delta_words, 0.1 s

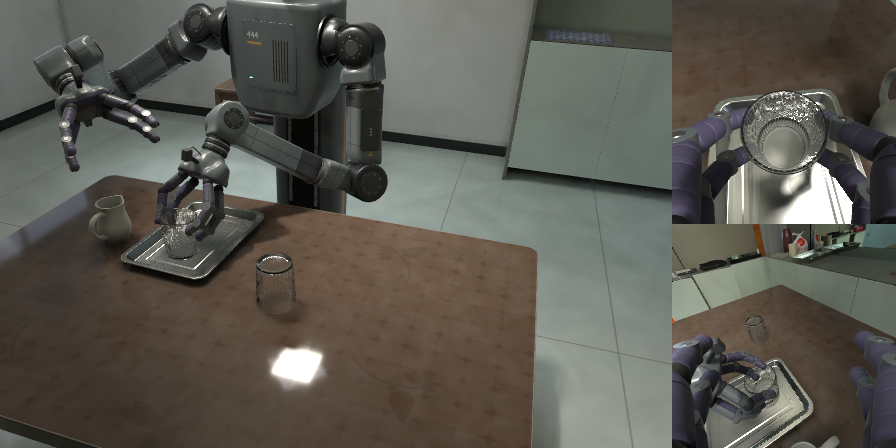R -450 447 1110, 63 38 -67, -75 11 -65, 151, tips 22 -87 176, 22 87 176, -22 87 176, -22 -87 176. L -330 637 1101, -35 72 -60, -87 -1 50, 67, tips 22 43 175, 22 -43 176, -22 -41 176, -22 41 176. Camera 712, 1 49 87, 100 -2 0

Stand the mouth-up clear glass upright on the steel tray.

R up 1 L right 1 down 4 tipaway 0 close 15t500479495i500531492m500531491r500469491
